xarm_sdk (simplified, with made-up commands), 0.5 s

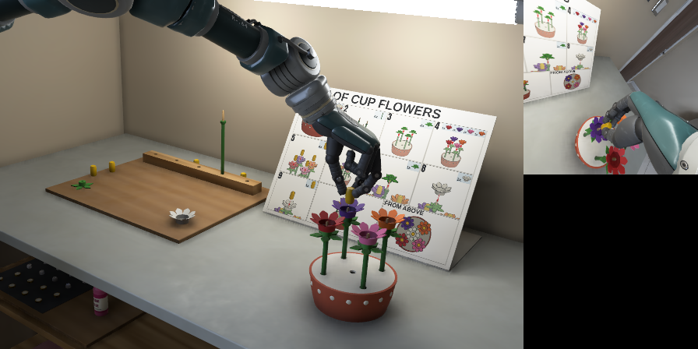R 246 -775 185, 0 -2 -100, 23 -97 2, 6, tips 16 35 124, 24 55 126, 6 57 125, -10 43 56, -22 42 51. Base. Camera -698 -898 543, 90 26 -34, 29 -96 3
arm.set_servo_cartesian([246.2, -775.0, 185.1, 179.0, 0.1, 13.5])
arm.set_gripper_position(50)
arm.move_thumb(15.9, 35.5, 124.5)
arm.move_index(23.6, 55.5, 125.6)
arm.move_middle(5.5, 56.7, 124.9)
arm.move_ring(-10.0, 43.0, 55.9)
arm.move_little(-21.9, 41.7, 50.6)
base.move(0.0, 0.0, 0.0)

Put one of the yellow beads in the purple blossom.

arm.set_servo_cartesian([246.8, -775.0, 181.2, 180.0, -0.4, 13.5])
arm.set_gripper_position(0)
arm.move_thumb(18.2, 49.7, 120.1)
arm.move_index(22.1, 47.7, 122.5)
arm.move_middle(5.6, 49.6, 121.8)
arm.move_ring(-10.3, 42.4, 56.1)
arm.move_little(-21.5, 41.7, 50.5)
